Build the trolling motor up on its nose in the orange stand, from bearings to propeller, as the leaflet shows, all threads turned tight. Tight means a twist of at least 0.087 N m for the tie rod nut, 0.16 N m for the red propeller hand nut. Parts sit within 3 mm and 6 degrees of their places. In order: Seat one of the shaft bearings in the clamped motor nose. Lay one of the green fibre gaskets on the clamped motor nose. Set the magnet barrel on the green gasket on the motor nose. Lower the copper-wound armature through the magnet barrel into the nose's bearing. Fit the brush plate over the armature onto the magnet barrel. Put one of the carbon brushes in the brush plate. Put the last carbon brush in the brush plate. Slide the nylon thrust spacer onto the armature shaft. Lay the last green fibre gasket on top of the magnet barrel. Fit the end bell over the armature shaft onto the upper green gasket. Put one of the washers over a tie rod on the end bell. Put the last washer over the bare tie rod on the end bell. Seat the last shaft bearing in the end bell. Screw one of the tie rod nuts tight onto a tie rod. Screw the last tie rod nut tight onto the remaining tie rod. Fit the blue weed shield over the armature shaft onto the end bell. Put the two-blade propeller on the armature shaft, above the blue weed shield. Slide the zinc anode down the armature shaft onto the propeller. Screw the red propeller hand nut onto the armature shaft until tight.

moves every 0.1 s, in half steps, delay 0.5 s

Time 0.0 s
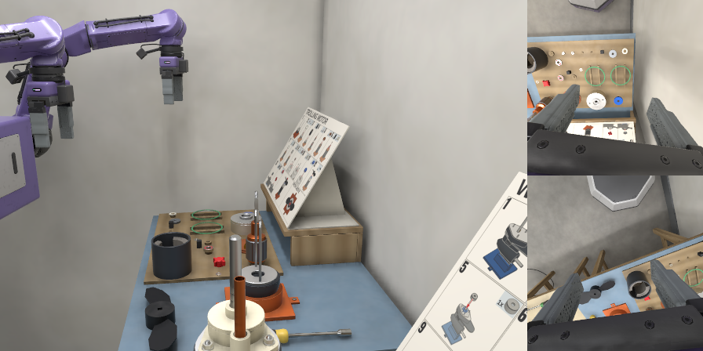C515 R385542497500600500508500600094e342503426 L433530594500600500508500600094e354493571

hold
R500496500 L500496500
R500486500e500486500 L500486500e500486500
R500470500e500470500 L500470500e500470500
R500452500e500454500 L500452500e500454500
R498438499e499444502 L500438500e500444504
R498432499e498438503 L500430500e502442505
R500434500e498438503 L500434500e500440504
R500438500e499440502 L500438500e500442500
R500442500e500442500 L500444500e500442500
R500440500e500442500 L500442500e500442500
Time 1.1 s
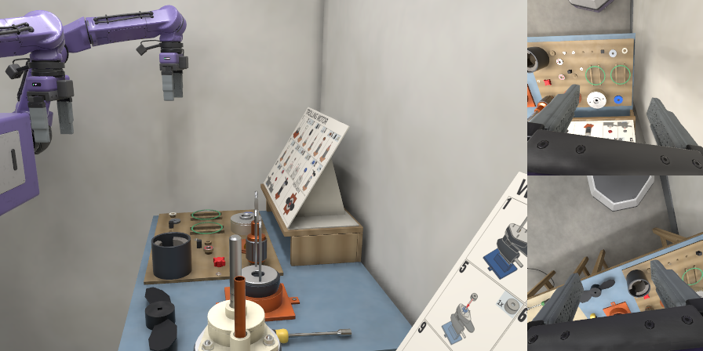C515 R385539497500600500508500600094e342500427 L433527594500600500508500600094e354490571

R500442500e500442500 L500442500e500442500
R499442502e500442500 L500442500e500442500
R499444502e500442500 L500444500e498442499
R500444500e500442500 L500444500e498442499
R500446500e501444498 L500446500e499442497
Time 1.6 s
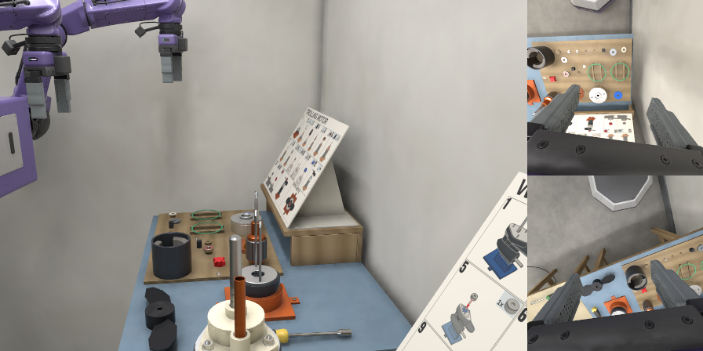C515 R385525497500600500508500600094e342486427 L433513594500600500508500600094e354476572

R500454500e502446497 L498452499e499442493
R500468500e502460497 L498468499e499458493
Re502478497
hold
hold
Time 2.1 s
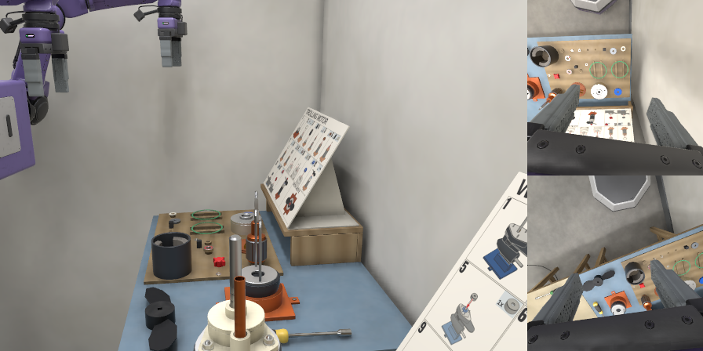C515 R385515497500600500508500600094e342477427 L433503594500600500508500600094e354467572

hold
hold
L499498502
hold
B500500497
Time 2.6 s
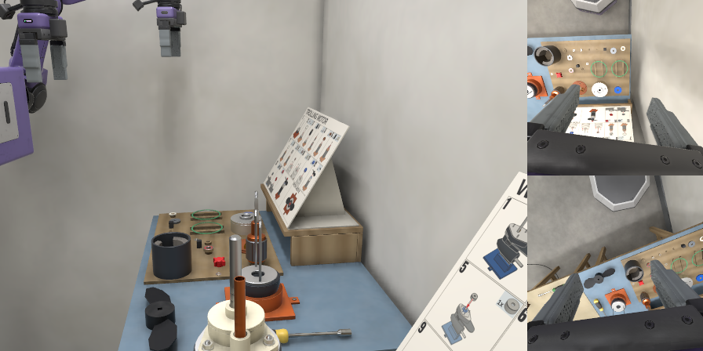C515 R385509497500600500508500600094e342469426 L433497594500600500508500600094e354459571

B500500490
B500500478
L500498496 B500500466
R497500496 B500500454
B500500444
R497500496 L500500496 B500500435
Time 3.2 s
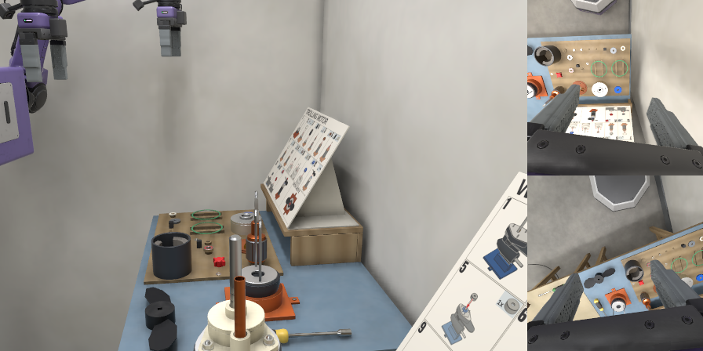C515 R385509497500600500508500600094e342469426 L433497594500600500508500600094e354459571

B500500429
B500500423
B500500419
L499498497 B500500416
B500500416
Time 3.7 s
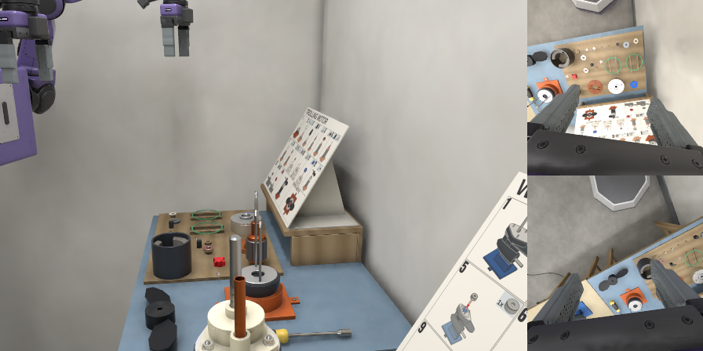C515 R379509485500600500523500597094e329469422 L441496573500600500523500597094e359459564

B500500418
B500500421
B500500426
L501500503 B500500432
B500500441
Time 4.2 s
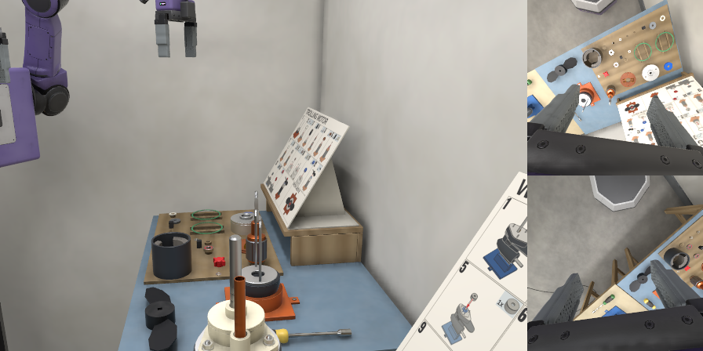C515 R361509463500600500552500586094e292470419 L448496527500600500552500586094e367460543

L501500503 B500500450
B500500461
L502500505 B500500472
B500500484
R503498502 B502500494
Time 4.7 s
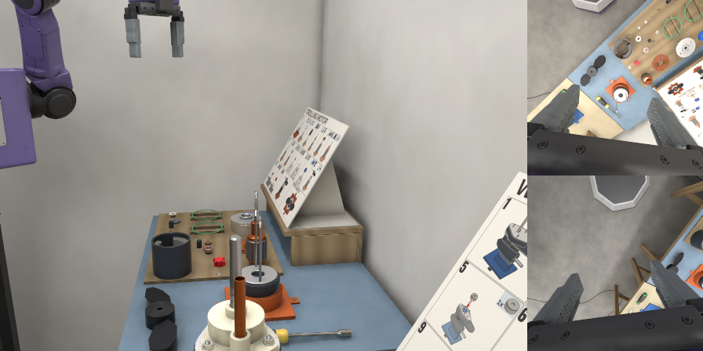C515 R342509450500600500572500570094e264470425 L443496490500600500572500570094e369460526

L503500504 B509500500
B519500502
R505502496 B531500502
B542500502
B551500502
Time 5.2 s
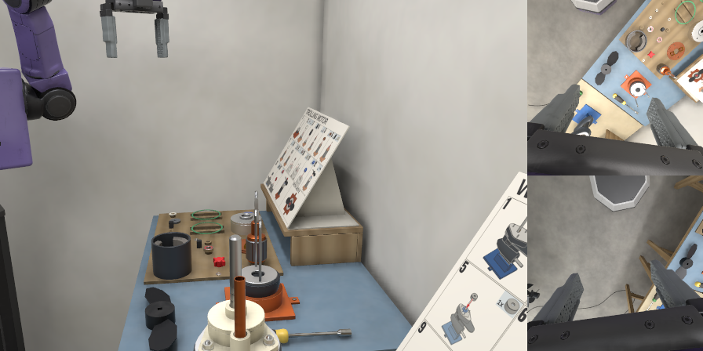C515 R335509446500600500578500563094e255470428 L438496478500600500578500563094e368459520

B558500502
B564500502
B569500503
B571500503
B571500503
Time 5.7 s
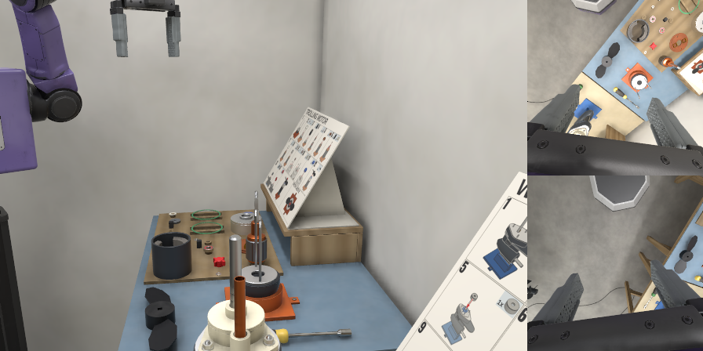C515 R344508436500600500577500563094e263469419 L448496469500600499577500563094e375459511

B569500502
B566500502
B561500502
B554500502
B545500502
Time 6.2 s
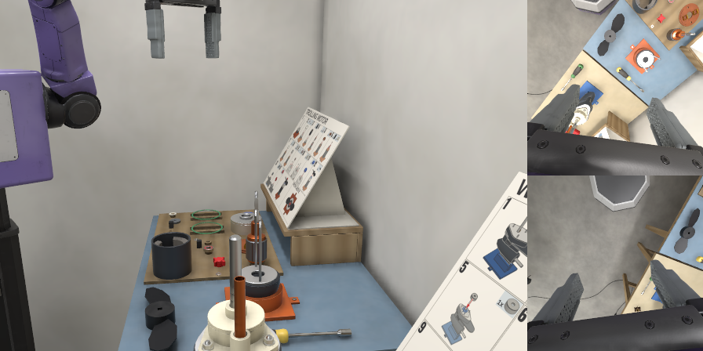C515 R369509407500600500577500564094e289469388 L472497440500600500577500564094e401459481

B535500501
B524500501
B513500500
B504500503
B500500510
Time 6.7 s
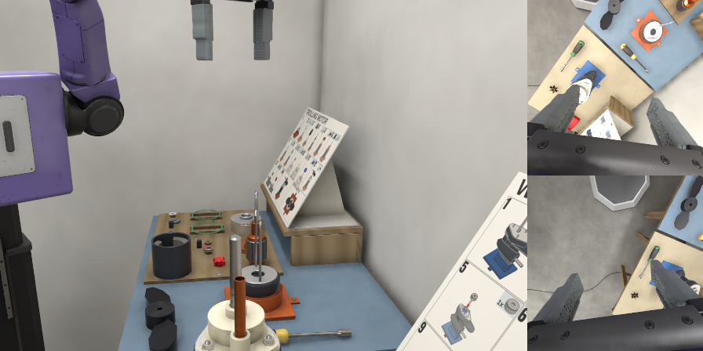C515 R389509384500600500576500564094e309469365 L492497418500600500576500564094e420459459

B499500522
B499500534
L506502501 B500500546
R506500501 B500500555
L502500505 B500500564
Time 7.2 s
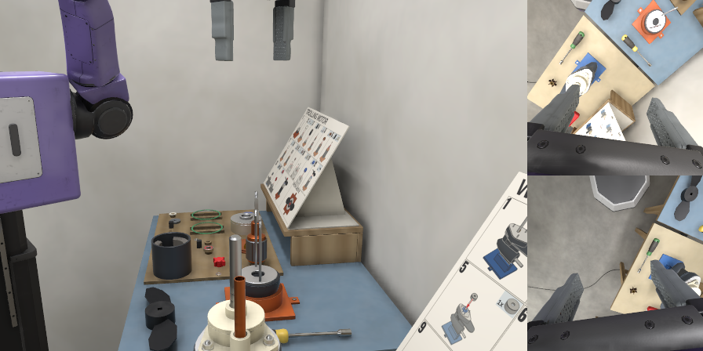C515 R394509380500600500576500565094e314469359 L496496415500600500576500565094e424459454

B500500571
B500500577
B500500580
B500500583
B500500584
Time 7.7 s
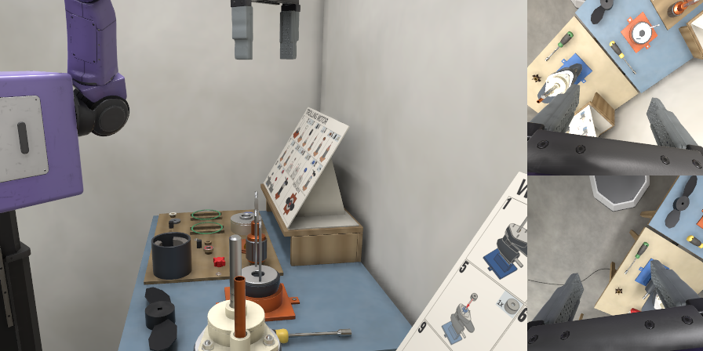C515 R408509387500600500564500577094e332469354 L502497439500600500564500577094e424459466

R499500502 L499500502 B500500583
B500500580
B500500576
B500500570
B500500562
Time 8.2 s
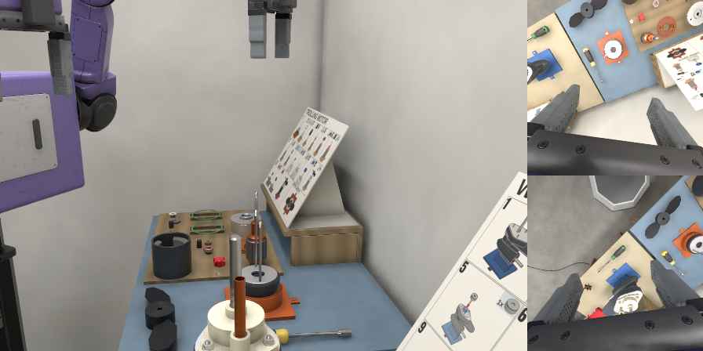C515 R425509403500600500542500591094e357469351 L503496477500600500542500591094e422459481

B500500553
R499500497 B500500544
L500498496 B500500533
B500500521
R499500497 B500500510
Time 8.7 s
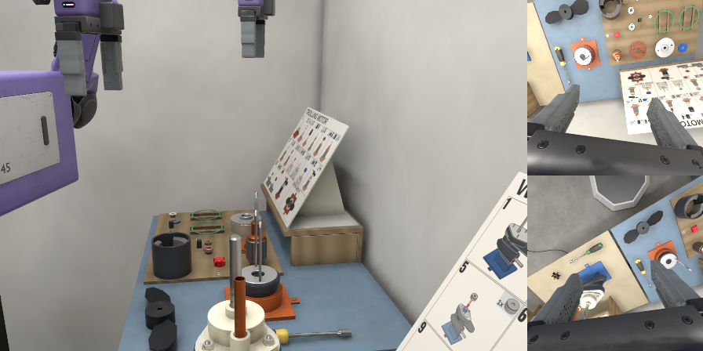C515 R438509423500600500516500599094e387469355 L493497516500600500516500599094e414459498

L503500495
L502500497
R499500497
hold
hold
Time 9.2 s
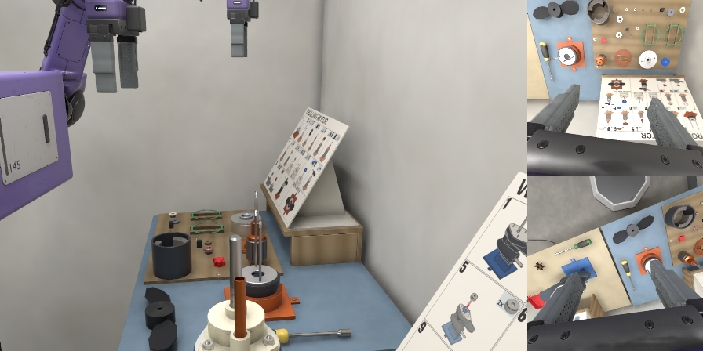C515 R442509434500600500504500600094e403469361 L486496533500600500504500600094e408459506

hold
hold
hold
R504502500501500498500
R512504502501500494500
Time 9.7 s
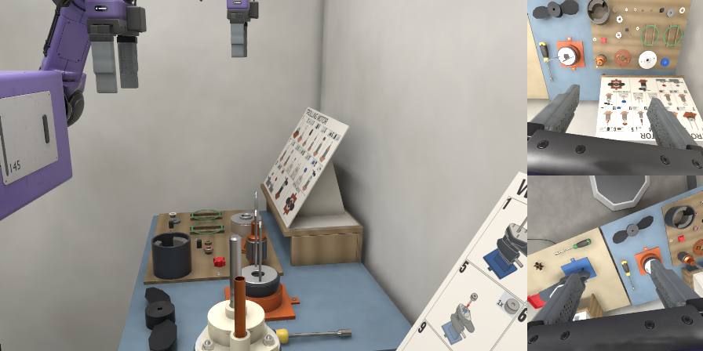C515 R442509433500600500504500600094e403470361 L486496532500600500504500600094e408459506

R526508503501498487500
R539512504502498480500
R553514507501498473500
R566516510502496469500e504502500
R577514514505494464500e503502502
R589514518506492457500e503502499
R595510524510490450500e506506497
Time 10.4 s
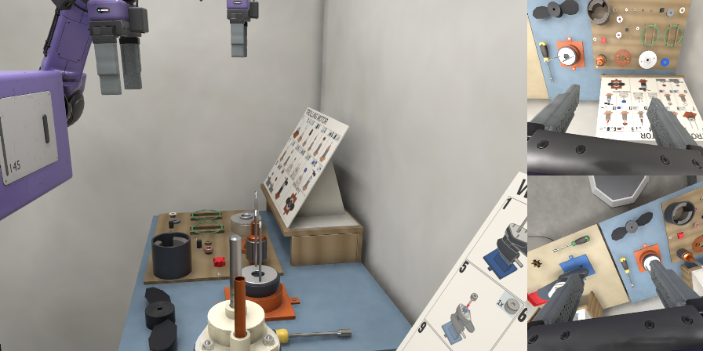C515 R444509433504600500503499600094e403470361 L486496532500600500504500600094e408459506

R600506531510486446500e507506495
R602500539515482442500e509508496
R601492550516476440500e509510496
R594486562519470437500e509510496
R582478574521464438500e510512494
